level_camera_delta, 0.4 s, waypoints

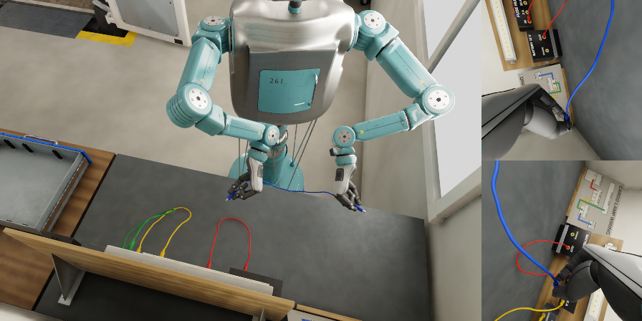R -16 954 457, -76 57 -31, 43 10 -90, 2, tips 9 31 125, 16 52 126, 6 45 64. L 373 960 427, 63 60 -50, 64 -3 77, 0, tips 16 -37 124, 16 -59 126, 7 -45 64. Base. Camera 1947, 0 85 53, 100 0 0

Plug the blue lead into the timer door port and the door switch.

R470478488506450503498t504513497i501493497m500500499 L381475517500536499500t501492498i501510498m500500500 B500500500
